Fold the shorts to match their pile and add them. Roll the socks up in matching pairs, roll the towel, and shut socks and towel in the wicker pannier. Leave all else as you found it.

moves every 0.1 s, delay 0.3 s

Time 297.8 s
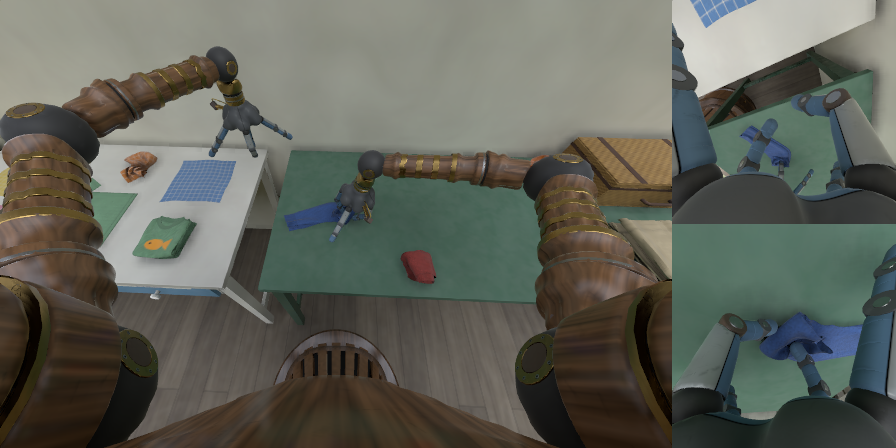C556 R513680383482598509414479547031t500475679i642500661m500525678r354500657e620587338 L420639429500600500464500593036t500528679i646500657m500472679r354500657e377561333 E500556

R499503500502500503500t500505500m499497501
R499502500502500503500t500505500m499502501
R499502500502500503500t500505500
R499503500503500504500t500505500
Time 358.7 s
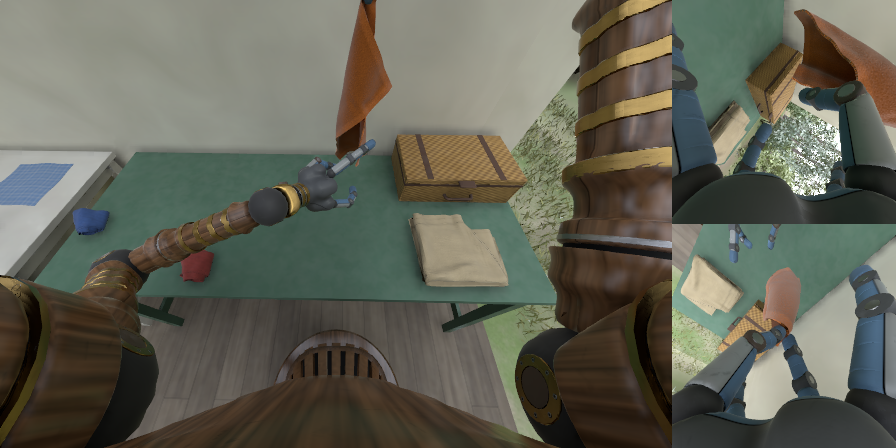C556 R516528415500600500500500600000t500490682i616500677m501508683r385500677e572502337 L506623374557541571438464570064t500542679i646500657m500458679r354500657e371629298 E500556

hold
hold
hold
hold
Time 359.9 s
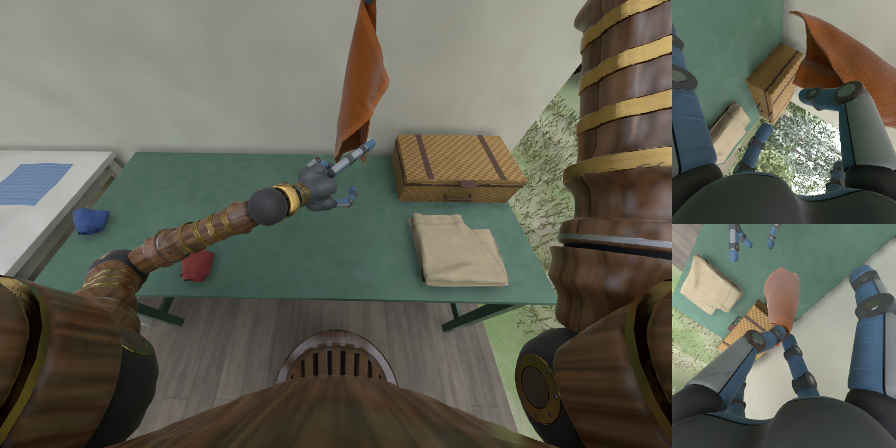C556 R516528415500600500500500600000t500490682i616500677m501508683r385500677e572501337 L505623374557541571438464570064t500542679i646500657m500458679r354500657e371629298 E500556

hold
hold
hold
hold
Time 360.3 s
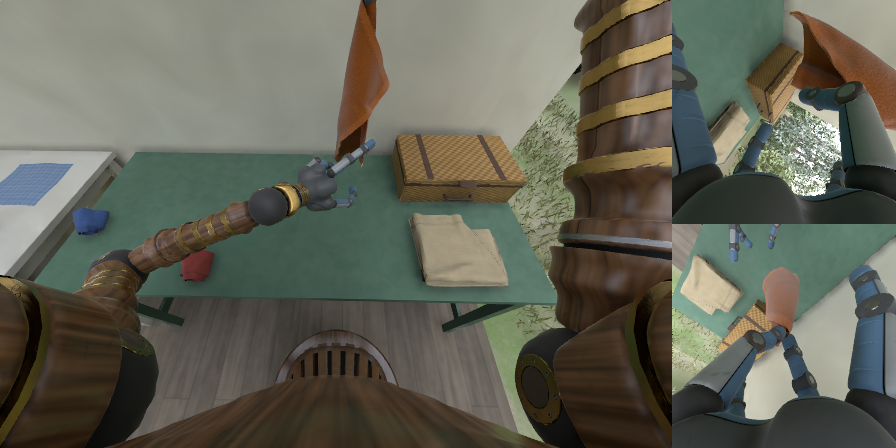C556 R516528415500600500500500600000t500490682i616500677m501508683r385500677e572501337 L505623374557541571438464570064t500542679i646500657m500458679r354500657e371629298 E500556

hold
hold
hold
hold
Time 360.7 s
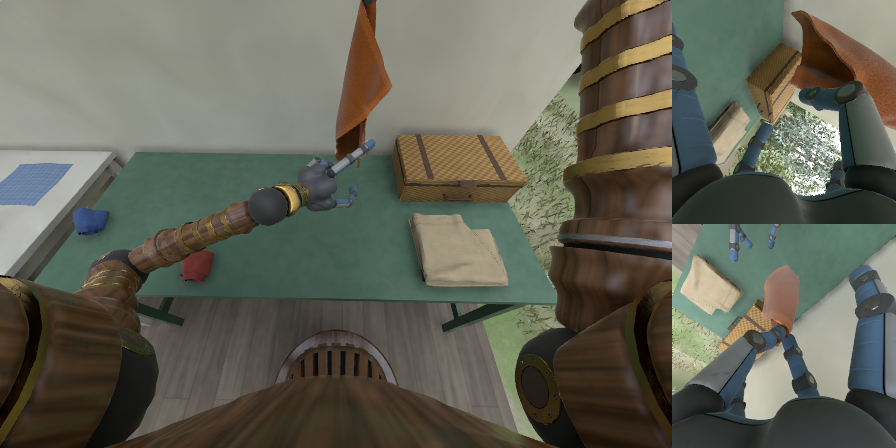C556 R516528415500600500500500600000t500490682i616500677m501508683r385500677e572501337 L505623374557541571438464570064t500542679i646500657m500458679r354500657e371629298 E500556

hold
hold
hold
hold
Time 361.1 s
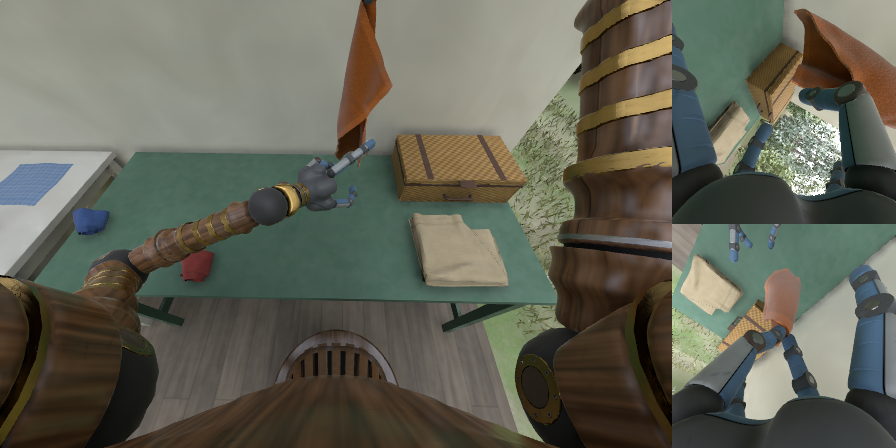C556 R516528415500600500500500600000t500490682i616500677m501508683r385500677e572501337 L505623374557541571438464570064t500542679i646500657m500458679r354500657e371629298 E500556

hold
hold
hold
hold
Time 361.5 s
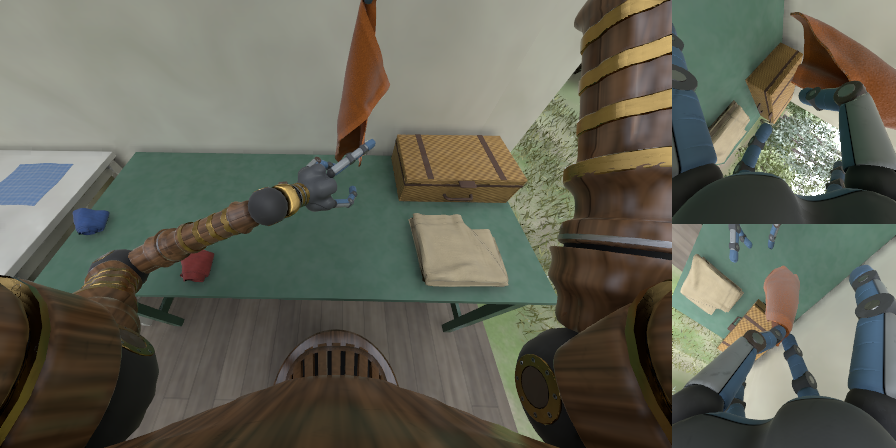C556 R516528415500600500500500600000t500490682i616500677m501508683r385500677e572501337 L505623374557541571438464570064t500542679i646500657m500458679r354500657e371629298 E500556

hold
hold
hold
hold
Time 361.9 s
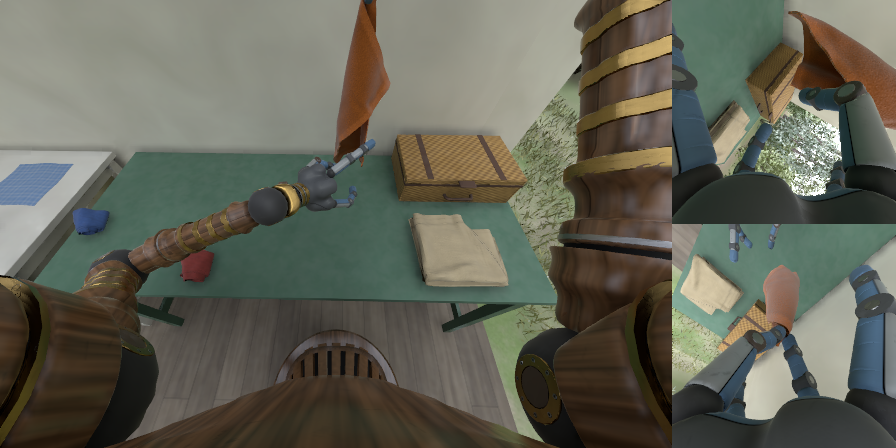C556 R516528415500600500500500600000t500490682i616500677m501508683r385500677e572501337 L505623374557541571438464570064t500542679i646500657m500458679r354500657e371629298 E500556

hold
hold
hold
hold
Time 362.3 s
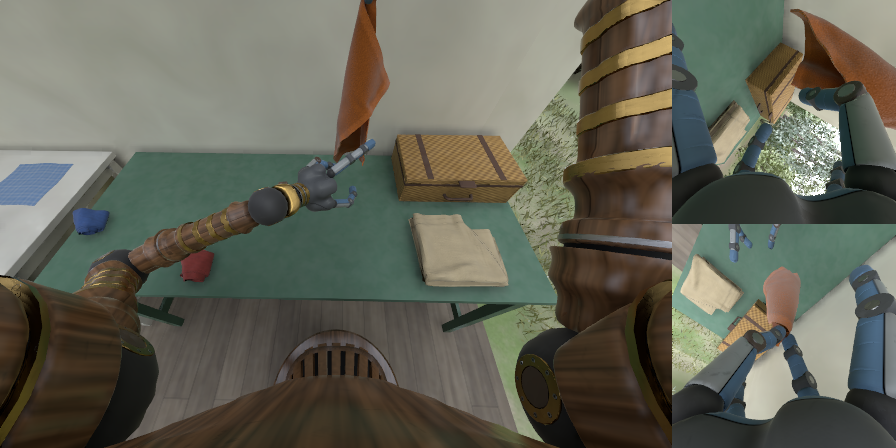C556 R516528415500600500500500600000t500490682i616500677m501508683r385500677e572501337 L505623374557541571438464570064t500542679i646500657m500458679r354500657e371629298 E500556

hold
hold
hold
hold
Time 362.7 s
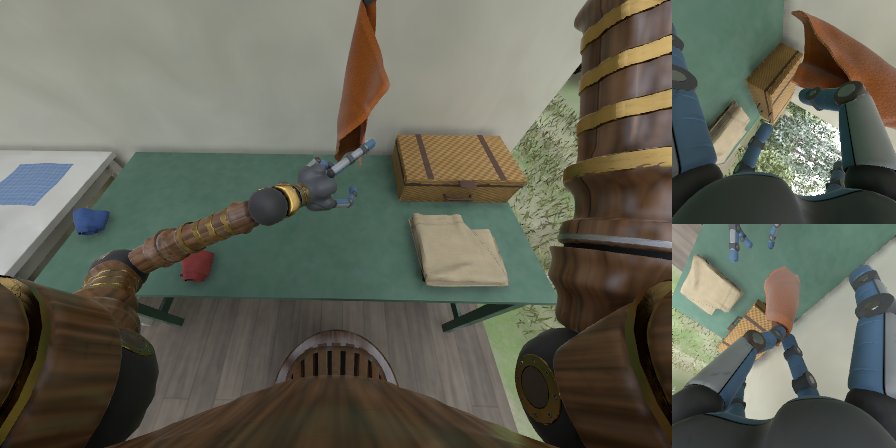C556 R516528415500600500500500600000t500490682i616500677m501508683r385500677e572501337 L505623374557541571438464570064t500542679i646500657m500458679r354500657e371629298 E500556

hold
hold
hold
hold
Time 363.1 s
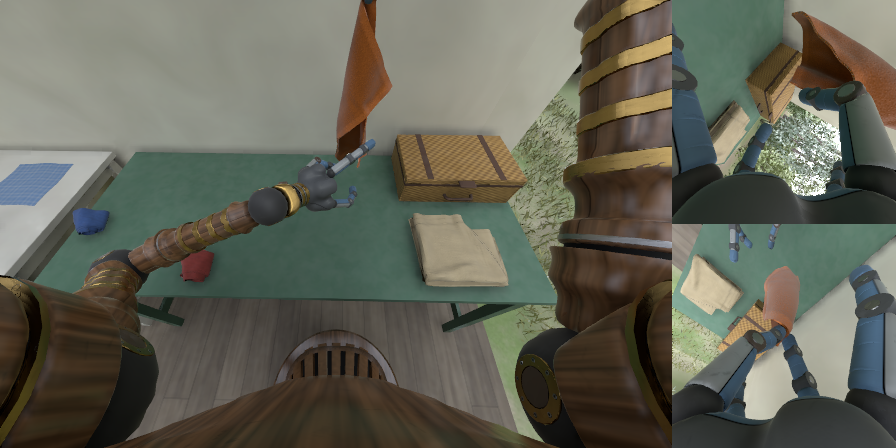C556 R516528415500600500500500600000t500490682i616500677m501508683r385500677e572501337 L505623374557541571438464570064t500542679i646500657m500458679r354500657e371629298 E500556

hold
hold
hold
hold
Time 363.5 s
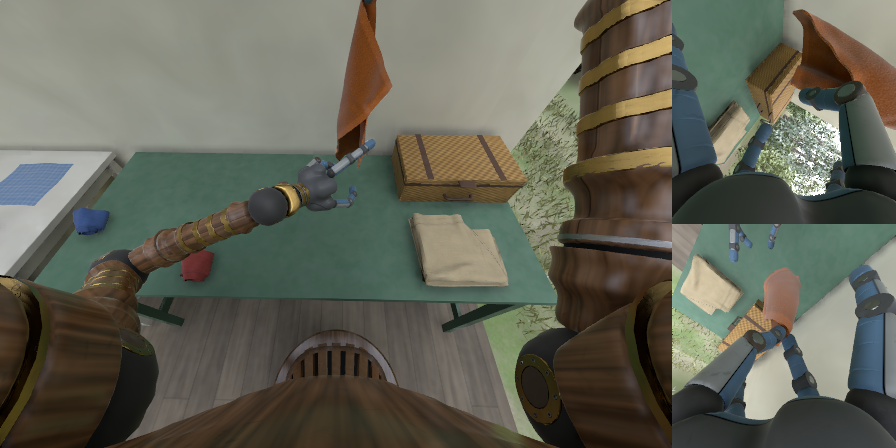C556 R516528415500600500500500600000t500490682i616500677m501508683r385500677e572501337 L505623374557541571438464570064t500542679i646500657m500458679r354500657e371629298 E500556

hold
hold
hold
hold
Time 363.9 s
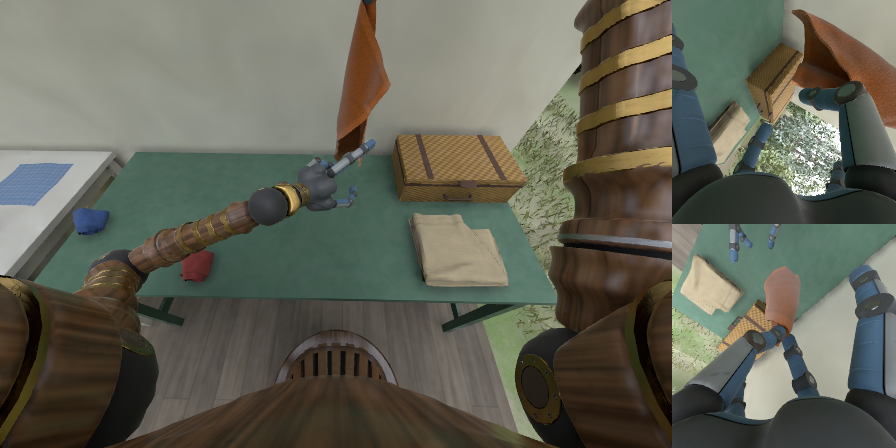C556 R516528415500600500500500600000t500490682i616500677m501508683r385500677e572501337 L505623374557541571438464570064t500542679i646500657m500458679r354500657e371629298 E500556

hold
hold
hold
hold
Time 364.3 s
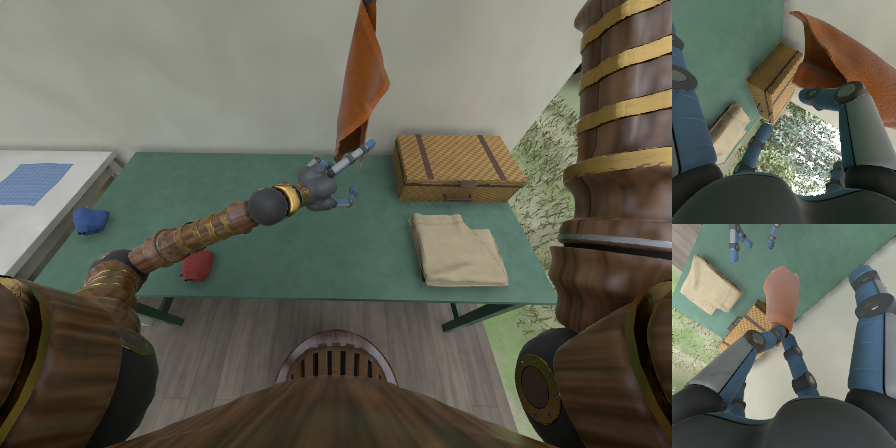C556 R516528415500600500500500600000t500490682i616500677m501508683r385500677e572501337 L505623374557541571438464570064t500542679i646500657m500458679r354500657e371629298 E500556

hold
hold
hold
hold
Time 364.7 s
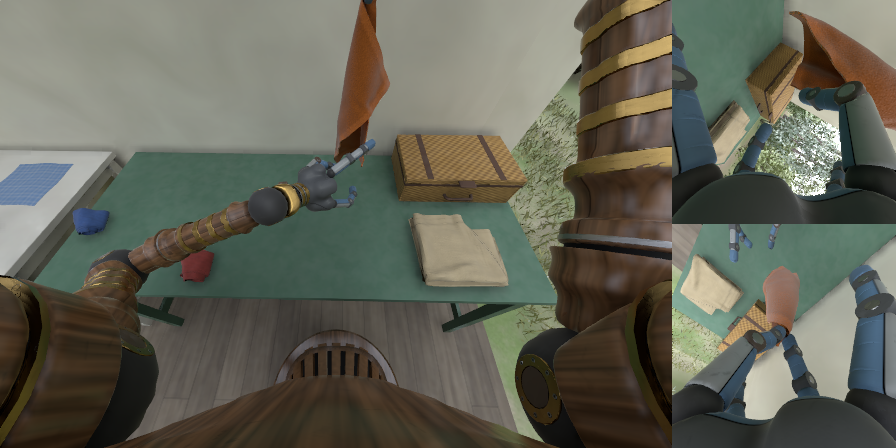C556 R516528415500600500500500600000t500490682i616500677m501508683r385500677e572501337 L505623374557541571438464570064t500542679i646500657m500458679r354500657e371629298 E500556

hold
hold
hold
hold
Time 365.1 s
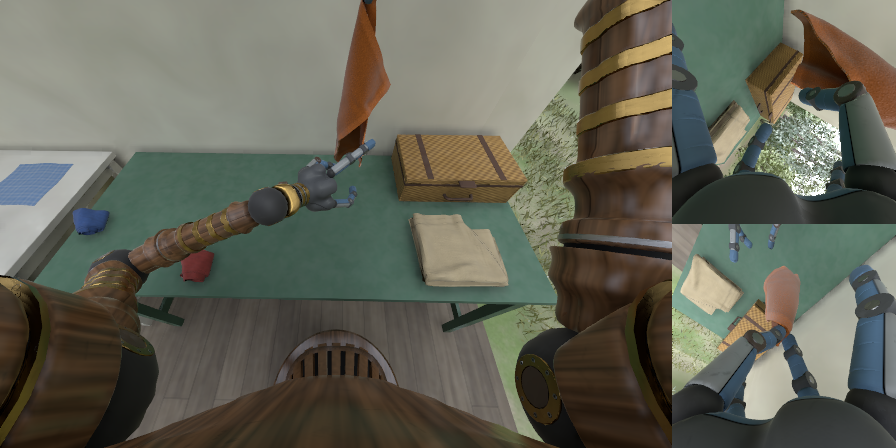C556 R516528415500600500500500600000t500490682i616500677m501508683r385500677e572501337 L505623374557541571438464570064t500542679i646500657m500458679r354500657e371629298 E500556

hold
hold
hold
hold
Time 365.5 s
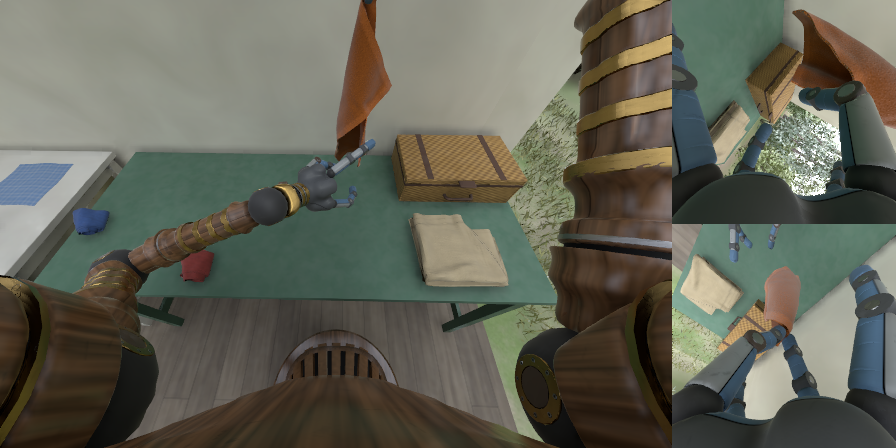C556 R516528415500600500500500600000t500490682i616500677m501508683r385500677e572501337 L505623374557541571438464570064t500542679i646500657m500458679r354500657e371629298 E500556

hold
hold
hold
hold
hold
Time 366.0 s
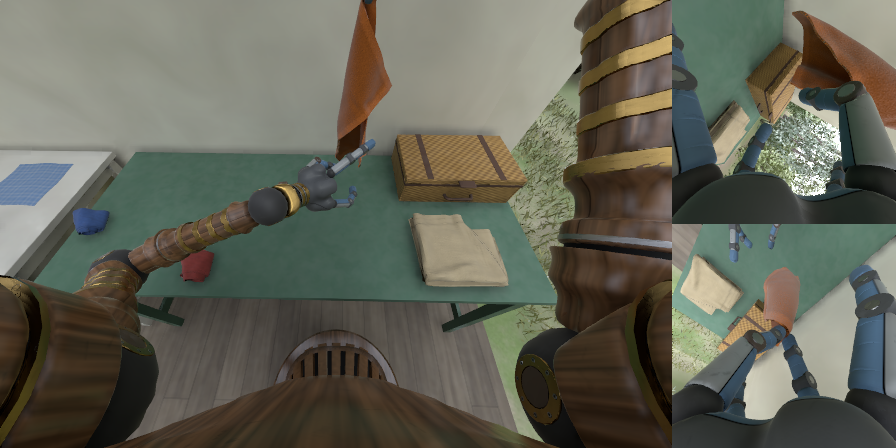C556 R516528415500600500500500600000t500490682i616500677m501508683r385500677e572501337 L505623374557541571438464570064t500542679i646500657m500458679r354500657e371629298 E500556

hold
hold
hold
hold
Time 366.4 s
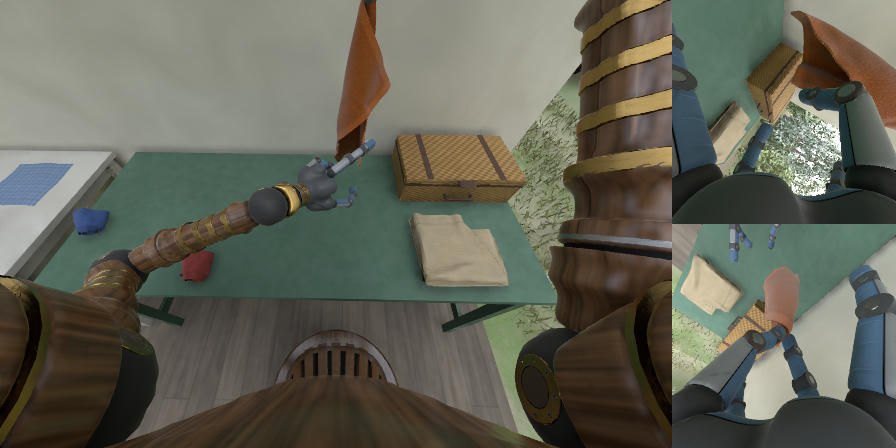C556 R516528415500600500500500600000t500490682i616500677m501508683r385500677e572501337 L505623374557541571438464570064t500542679i646500657m500458679r354500657e371629298 E500556

hold
hold
hold
L506500506499497500500t500499500
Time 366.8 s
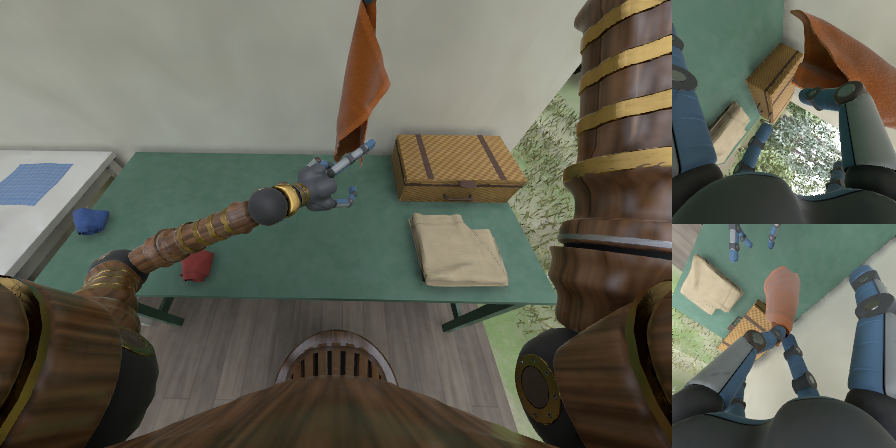C556 R516528415500600500500500600000t500490682i616500677m501508683r385500677e572501337 L505623374557541571438464570064t500542679i646500657m500458679r354500657e371629298 E500556

L511500513499495499500t500496500m500504500
L514499516499495499500
L513499516499494499500t500496500m500504500
L512499516500494498500t500496500m500504500
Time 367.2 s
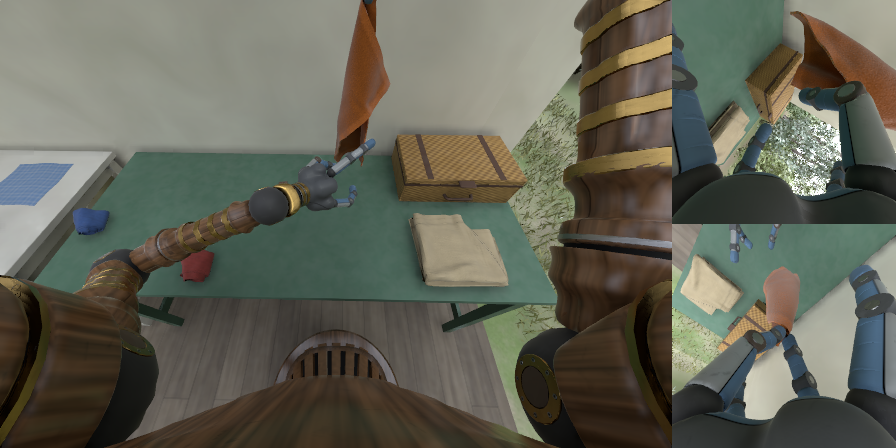C556 R516528415500600500500500600000t500490682i616500677m501508683r385500677e572501337 L506623375556541572437465569064t500542679i646500657m500458679r354500657e373630299 E500556

L512499515500494498500t500498499i499500501m500503499r501500501
L511500515499494499500t500499500i499500500m500501500r501500500
L511499515499494499500t500499500m500502500
L511500515500495499500t500495499i498500502m500506498r503500503
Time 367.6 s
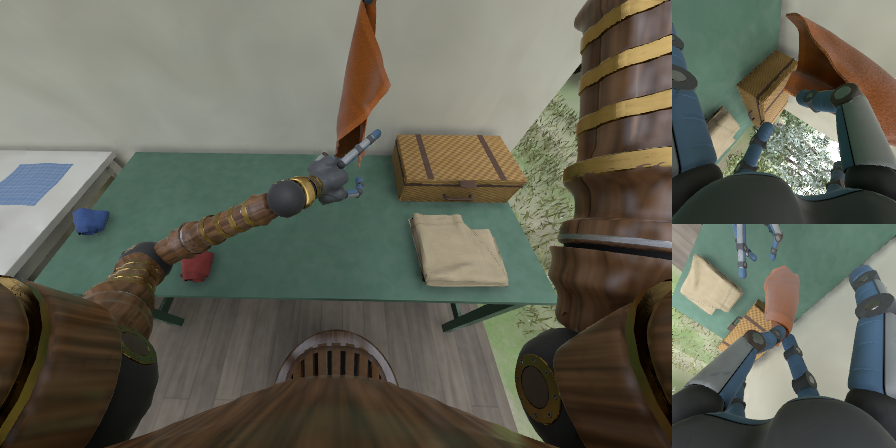C556 R516528415500600500500500600000t500490682i616500677m501508683r385500677e572501337 L511623382552541575432467565056t500537679i646500657m500462679r354500657e382633306 E500556

L510500515500495498500t500500501i503500497m500501500r499500499
L510501515500495498500t500497499i503500497m500505498r501500502
L510502515500496499500t500502501i505500496m500498502r499500499
L509504515500496499500i503500497
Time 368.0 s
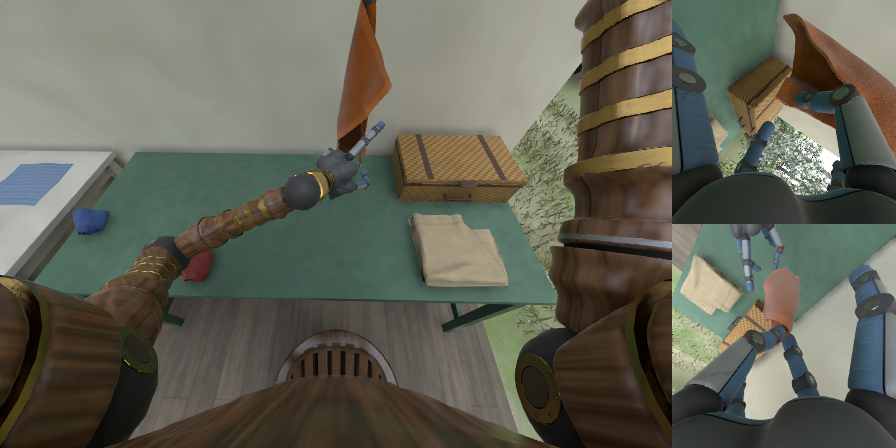C556 R516528415500600500500500600000t500490682i616500677m501508683r385500677e572501337 L515623389546541578426470560051t500535678i642500661m500465678r355500658e391634312 E500556

L508507515500497499500
L508510515500497499500i505500496m500499500r499500499
L507510514500497499500i505500496
L505506507500498499500
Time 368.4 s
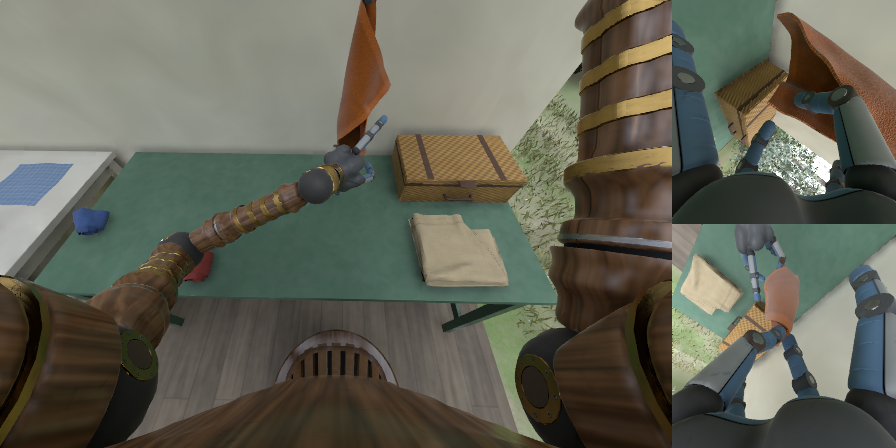C556 R516528415500600500500500600000t500490682i616500677m501508683r385500677e572501337 L519624397541541581421472554048t500534679i642500661m500467679r355500658e398636315 E500556

hold
hold
hold
L500499499
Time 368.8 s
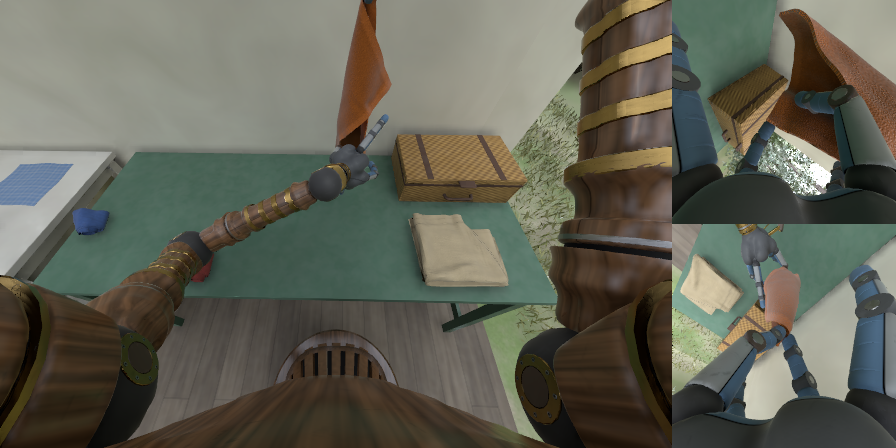C556 R516528415500600500500500600000t500490682i616500677m501508683r385500677e572501337 L522628403539541582419473552049t500535679i644500659m500466679r354500658e402637316 E500556

Lt500496500m500503500
Lt500495500m500505500
L500499500t500495500
Lt500495500m500505500
